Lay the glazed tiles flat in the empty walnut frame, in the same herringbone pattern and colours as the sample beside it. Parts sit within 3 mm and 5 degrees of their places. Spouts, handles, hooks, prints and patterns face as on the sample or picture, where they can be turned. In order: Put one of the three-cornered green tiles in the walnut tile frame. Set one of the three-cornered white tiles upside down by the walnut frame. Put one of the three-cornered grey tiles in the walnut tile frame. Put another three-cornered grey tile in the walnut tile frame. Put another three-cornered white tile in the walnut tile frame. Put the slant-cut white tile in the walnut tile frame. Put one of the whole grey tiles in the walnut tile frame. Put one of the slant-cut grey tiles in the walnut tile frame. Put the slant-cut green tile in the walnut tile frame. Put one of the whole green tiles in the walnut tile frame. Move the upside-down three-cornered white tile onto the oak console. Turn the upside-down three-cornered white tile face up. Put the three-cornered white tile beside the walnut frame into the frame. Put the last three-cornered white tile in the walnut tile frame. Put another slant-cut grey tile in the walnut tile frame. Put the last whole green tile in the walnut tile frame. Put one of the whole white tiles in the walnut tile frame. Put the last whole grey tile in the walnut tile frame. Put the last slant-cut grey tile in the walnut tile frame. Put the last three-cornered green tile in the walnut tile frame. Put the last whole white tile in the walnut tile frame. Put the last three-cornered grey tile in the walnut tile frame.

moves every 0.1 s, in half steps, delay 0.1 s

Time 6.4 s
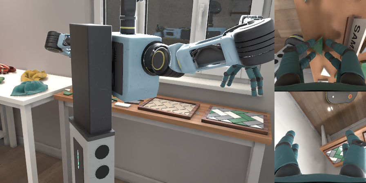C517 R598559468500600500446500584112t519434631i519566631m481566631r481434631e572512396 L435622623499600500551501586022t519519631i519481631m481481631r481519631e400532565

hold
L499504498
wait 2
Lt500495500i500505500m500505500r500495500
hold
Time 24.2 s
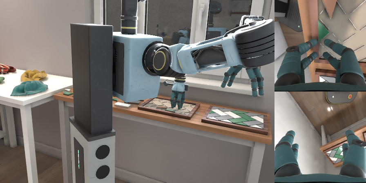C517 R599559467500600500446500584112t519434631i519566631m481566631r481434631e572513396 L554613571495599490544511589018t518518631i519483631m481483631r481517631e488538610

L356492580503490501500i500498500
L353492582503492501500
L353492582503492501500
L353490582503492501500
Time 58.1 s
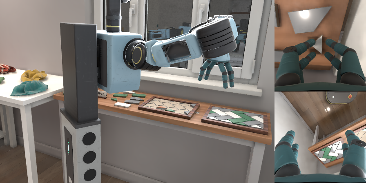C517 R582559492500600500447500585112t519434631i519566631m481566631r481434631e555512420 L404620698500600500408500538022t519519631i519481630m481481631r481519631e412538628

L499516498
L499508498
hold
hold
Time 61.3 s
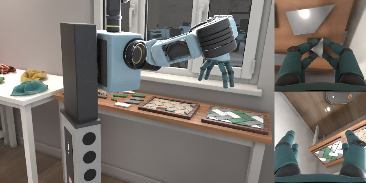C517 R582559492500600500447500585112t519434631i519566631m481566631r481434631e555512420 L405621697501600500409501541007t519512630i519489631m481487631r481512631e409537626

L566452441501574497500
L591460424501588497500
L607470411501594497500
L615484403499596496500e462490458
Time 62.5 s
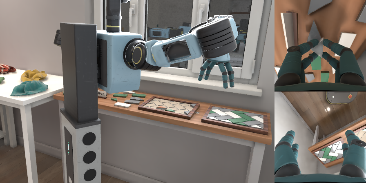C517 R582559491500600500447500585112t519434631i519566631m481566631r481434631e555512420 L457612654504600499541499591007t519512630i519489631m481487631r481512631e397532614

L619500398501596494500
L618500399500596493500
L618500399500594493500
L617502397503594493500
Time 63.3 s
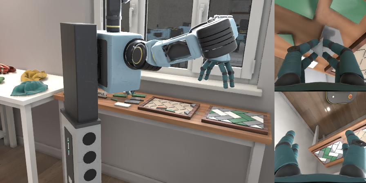C517 R582559491500600500447500585112t519434631i519566631m481566631r481434631e555512420 L501612618508600497600492494007t519512630i519489631m481487631r481512631e424537634

L616500400504594492500
L616500400506594494500
L616500400507594493500e657512508
L616500400507594493500e659506492
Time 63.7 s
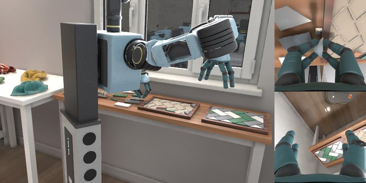C517 R582559491500600500447500585112t519434631i519566631m481566631r481434631e555512420 L519612604509600496584490447007t519512630i519489631m481487631r481512631e450540638

L617500402508594490500
L616500400508594490500
L614500401508594490500
L614500401509594492500
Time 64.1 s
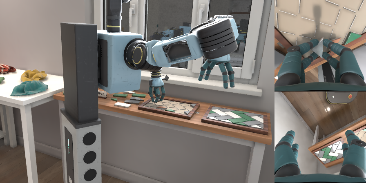C517 R582559491500600500447500585112t519434631i519566631m481566631r481434631e555512420 L539612587511599495543491410007t519512630i519489631m481487631r481512631e476541633

L614500404509594492500
L607500411509594489500
L593500420509590489500
L569500441508574490500
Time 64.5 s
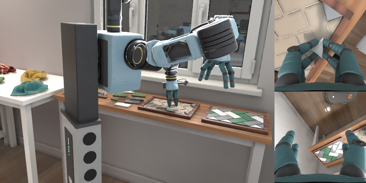C517 R582559491500600500447500585112t519434631i519566631m481566631r481434631e555512420 L558612570512599494488495401007t519512630i519489631m481487631r481512631e496542620

L546500462507556493500
L524500482504532495500
hold
hold
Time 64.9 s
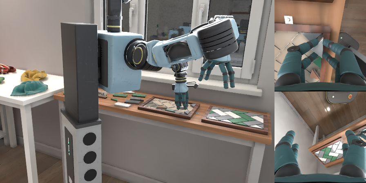C517 R582559491500600500447500585112t519434631i519566631m481566631r481434631e555512420 L566613563513599494458500409007t519512630i519489631m481487631r481512631e501542615

hold
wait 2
L497500502
L495500503
hold
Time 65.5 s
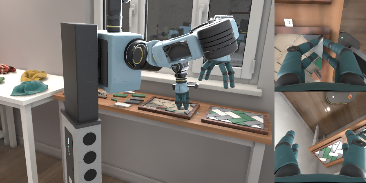C517 R582559491500600500447500585112t519434631i519566631m481566631r481434631e555512420 L567613564514599493457500410007t519512630i519489631m481487631r481512631e501542615

hold
hold
L497508502
L497516502
L496522501499500498500
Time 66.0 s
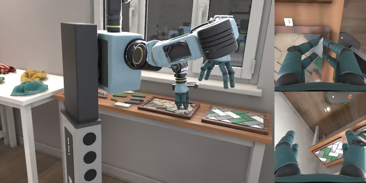C517 R582559491500600500447500585112t519434631i519566631m481566631r481434631e555512420 L566613564514599493457500410007t519512630i519489631m481487631r481512631e501543615

L496522501
L497518499
L498514501
hold
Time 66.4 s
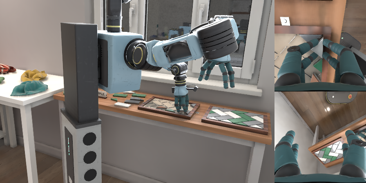C517 R582559491500600500447500585112t519434631i519566631m481566631r481434631e555512420 L566617564514599493457500410007t519512630i519489631m481487631r481512631e501545615

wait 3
Lt500496499i499506498m499507498r499493498
Lt500501500i500501500m500501500r500501500
Lt500502500i500498500m500498500r500502500
Lt500503500i500497500m500497500r500503500
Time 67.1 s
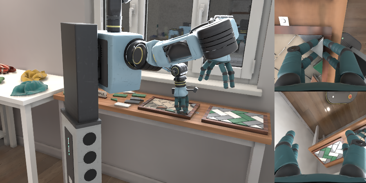C517 R582559491500600500447500585112t519434631i519566631m481566631r481434631e555512420 L566618564514599493457500410010t519514631i519487631m481486631r481514631e501545615

hold
hold
Li500498500r500502500
Lt500501500i500498500
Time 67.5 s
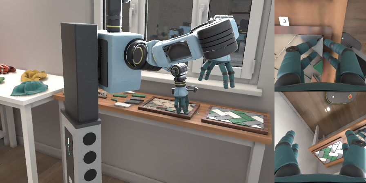C517 R582559491500600500447500585112t519434631i519566631m481566631r481434631e555512420 L566618564514599493457500410015t519516631i519485631m481483631r481516631e501545615

Li500498500m500499500
Lt500501500
Li500499500
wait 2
L496492501
L495484503
L489470512502500499500
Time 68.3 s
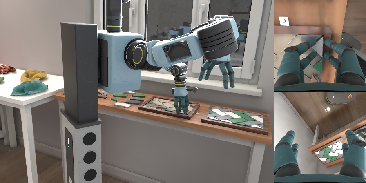C517 R582559491500600500447500585112t519434631i519566631m481566631r481434631e555512420 L566617564514599493457500410018t519517631i519483631m481483631r481517631e500544615

L481464525504500499500
L461470550511500498500
L442482575514500495500
L423492600517498496500
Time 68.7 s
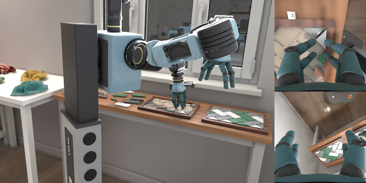C517 R582559491500600500447500585112t519434631i519566631m481566631r481434631e555512420 L561612571516599498457505410018t519517631i519483631m481483631r481517631e495541621

L411498618518498495500e406476568
L405500627518498495500e393474567
L403500628518500495500
L403502628518500498500
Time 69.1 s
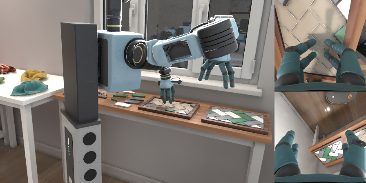C517 R582559491500600500447500585112t519434631i519566631m481566631r481434631e555513420 L546612592520598508458516411018t519517631i519483631m481483631r481517631e477536633

L403498628518498498500
L401500629519498497500
L401500629519498497500e360492515
L403500628519498497500
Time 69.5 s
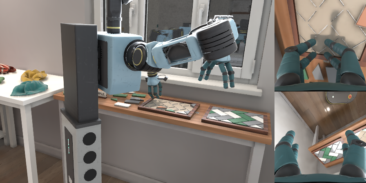C517 R582559491500600500447500585112t519434631i519566631m481566631r481434631e555513420 L530612615523596518459526413018t519517631i519483631m481483631r481517631e453535639

L403502628519498497500
L403502628519498497500
L402502631519498497500
L402502631519498497500
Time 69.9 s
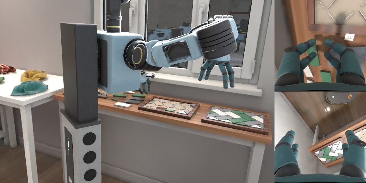C517 R582559491500600500447500585112t519434631i519566631m481566631r481434631e555513420 L514612637525593528461537415018t519517631i519483631m481483631r481517631e429536636

L403506628521498495500
L410510616520498494500
L421512601518498495500
L440510576515498497500
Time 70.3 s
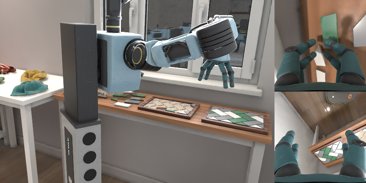C517 R582559491500600500447500585112t519434631i519566631m481566631r481434631e555512420 L498613658528588538463547420018t519517631i519483631m481483631r481517631e413537628

L461508553513500498500
L479504526
hold
hold
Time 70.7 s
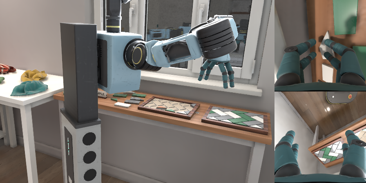C517 R582559491500600500447500585112t519434631i519566631m481566631r481434631e555512420 L493615665529586543464551422018t519517631i519483631m481483631r481517631e409536626

L499498498
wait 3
L501498497
hold
L501498497
hold
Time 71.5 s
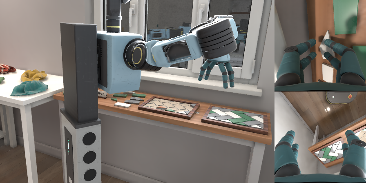C517 R582559491500600500447500585112t519434631i519566631m481566631r481434631e555512420 L493614665529585543464552422018t519517631i519483631m481483631r481517631e409536626

hold
L501508502496500501500t500496501i500505500m500505500r500494500
L504518507492500503500
L504524507492500503500t500495500i500505500m500505500r500494500
L502526506494500502500t500494500i500505500m500505500r500494500
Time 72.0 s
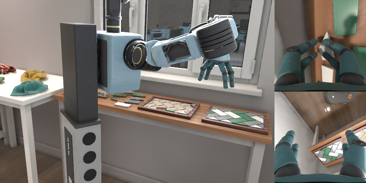C517 R582559491500600500447500585112t519434631i519566631m481566631r481434631e555512420 L494617666528587541463549421010t519513631i519487631m481487631r481512631e412536627

L499522503497500502500t500494500i500505500m500505500r500494500
L498516501t500495500i500505500m500505500r500494500
L499508498t500495500i500505500m500505500r500495500
Lt500498499i500502499m500502499r500498499
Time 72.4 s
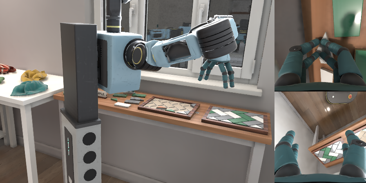C517 R582559491500600500447500585112t519434631i519566631m481566631r481434631e555512420 L494620666527588539463547420000t519507632i519492631m481491632r481505631e414537629

L494502494t500495498i500507497m500508497r500494497
L487500492i500506498m500507497r500495498
L478500486
L473498482i500505498
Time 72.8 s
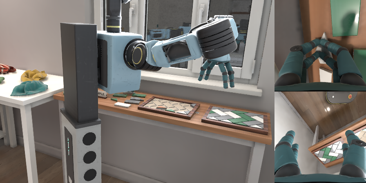C517 R582559491500600500447500585112t519434631i519566631m481566631r481434631e555512420 L493620665527588539463547420000t519505631i519493631m481492631r481504631e412536628

L473500482
L478500486e478506481
L486500490r500496498e485506488
L494498494
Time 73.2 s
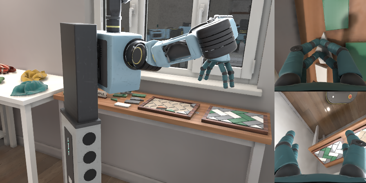C517 R582559491500600500447500585112t519434631i519566631m481566631r481434631e555512420 L489620663527588539463547420000t519505631i519493631m481492631r481504631e408537625

L496488498m500506498
L499476498t500497499
L499466498m500505498r500496498
L499466498i500504498
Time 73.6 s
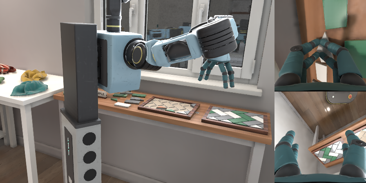C517 R582559491500600500447500585112t519434631i519566631m481566631r481434631e555512420 L489617663527588539463547420000t519506631i519493631m481492631r481505631e407537624

L497476499r500496498
hold
L500496500
hold
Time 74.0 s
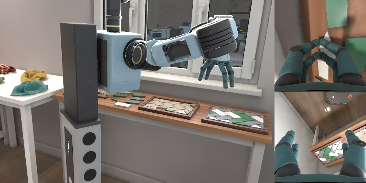C517 R582559491500600500447500585112t519434631i519566631m481566631r481434631e555512420 L489614663527588539463547420000t519505631i519493631m481492631r481505631e405537623

Lt500498498r500496498
L499498498497498499500i500504498m500504498r500497498
L496498498491494501500t500506500i500496500m500496499r500505500
L490498499482488505500t500520501i500481501m500482500r500520501
L482500502469478511500t500525501i500472501m500473500r500529501
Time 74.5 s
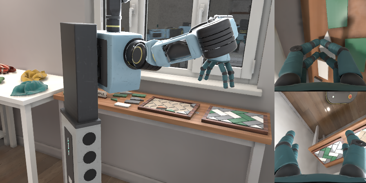C517 R582559491500600500447500585112t519434631i519566631m481566631r481434631e555512420 L488614663526589537464544418001t519509631i519491631m481490631r481507631e406537623

L475500502455468516500t500523500i500476500m500476500r500526500
L471502503449460520500r500516499
L471506503450458522500r500507499
L479506505460466522500m500498500
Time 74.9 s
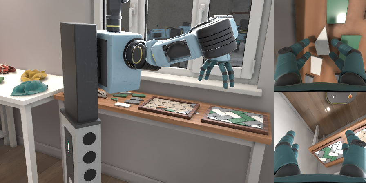C517 R582559491500600500447500585112t519434631i519566631m481566631r481434631e555512420 L484615663511598516478519404052t519535631i519466631m481465631r481534631e411536627

L487506506471474517500
L493502504483486511500t500499500i500501500m500501500r500499500
Li500501500
hold
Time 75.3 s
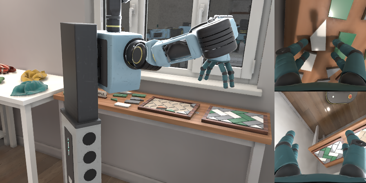C517 R582559492500600500447500585112t519434631i519566631m481566631r481434631e555512420 L481616664501600500492500400054t519535631i519465631m481464631r481536631e417536630

hold
hold
L499512503500498500500
L500524507500496500500
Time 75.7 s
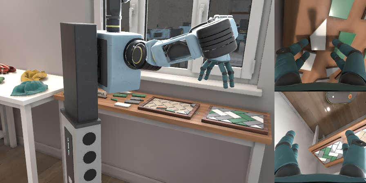C517 R582559491500600500447500585112t519434631i519566631m481566631r481434631e555512420 L481616664500600500492500400053t519535631i519465631m481465631r481535631e417536631

L500532507
L499532506
L498526501500498500500
L497518499
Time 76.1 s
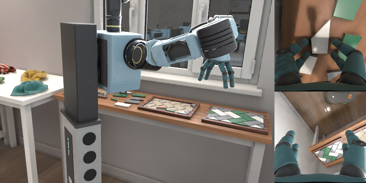C517 R582559491500600500447500585112t519434631i519566631m481566631r481434631e555512420 L482622665500600500494500400053t519535631i519465631m481465631r481535631e420536632

L497510499
hold
hold
hold
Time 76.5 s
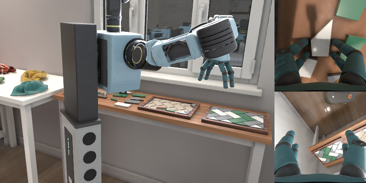C517 R582559491500600500447500585112t519434631i519566631m481566631r481434631e555512420 L481624665500600500494500400053t519535631i519465631m481465631r481535631e420536632

Lt500494500i500506500m500506500r500494500
Lt500498500i500503500m500503500r500497500
Lt500495499i500509499m500508499r500492499
Lt500491498i500514497m500514497r500486497
Lt500490498i500514497m500514497r500486497
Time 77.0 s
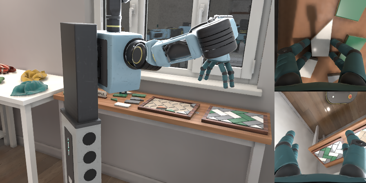C517 R582559491500600500447500585112t519434631i519566631m481566631r481434631e555512420 L481624665500600500494500400041t519529631i519472631m481472631r481529631e420536632

Li500512497m500512497r500487497
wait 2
L501490497
L499482496
L498470494
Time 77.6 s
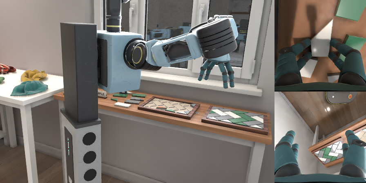C517 R582559491500600500447500585112t519434631i519566631m481566631r481434631e555512420 L482622665500600500494500400039t519528630i519472631m481472630r481528630e420536632

L495464489
L504456481502506499500
L517454472502512499500
L547464459502522499500
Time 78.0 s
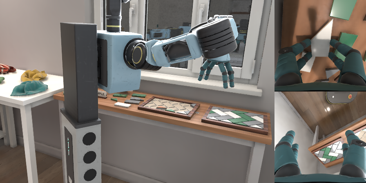C517 R582559491500600500447500585112t519434631i519566631m481566631r481434631e555512420 L482616662501600501491501400039t519528630i519472631m481472630r481528630e417536630

L575480447501532497500
L604492432502538496500
L620498424502540496500
L626498415502540496500e596494534
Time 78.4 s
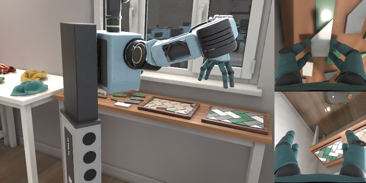C517 R582559492500600500447500585112t519434631i519566631m481566631r481434631e555512420 L498613652502600502471502404039t519528630i519472631m481472630r481528630e426535634

L627498410501540494500e607490529
L625498406503540493500
L624498405503538493500
L624498405504538495500
